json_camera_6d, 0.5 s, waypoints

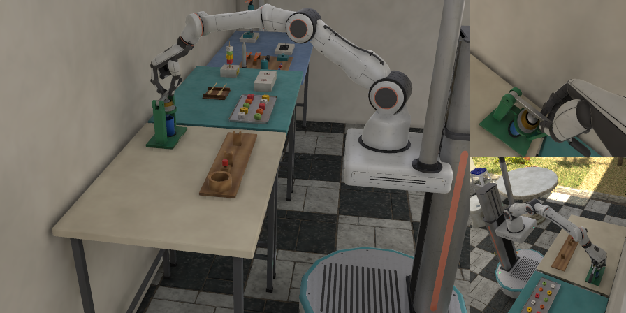R -263 -254 2045, 2 88 48, -99 -5 15, 6, tips 22 52 177, 34 80 178, 8 79 178, -15 61 79, -31 59 72. Camera 875, -1 -89 -45
{"arm": {"position": [-0.263, -0.254, 2.045], "rotation": [-0.154, 0.480, -0.864, -0.988, -0.054, 0.146], "gripper": 0.006, "thumb": [0.022, 0.052, 0.177], "index": [0.034, 0.080, 0.178], "middle": [0.008, 0.079, 0.178], "ring": [-0.015, 0.061, 0.079], "little": [-0.031, 0.059, 0.072]}}

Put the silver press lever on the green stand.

{"arm": {"position": [-0.263, -0.250, 2.047], "rotation": [-0.154, 0.482, -0.862, -0.988, -0.057, 0.144], "gripper": 0.000, "thumb": [0.024, 0.082, 0.166], "index": [0.031, 0.066, 0.172], "middle": [0.008, 0.063, 0.169], "ring": [-0.015, 0.061, 0.079], "little": [-0.030, 0.059, 0.073]}}
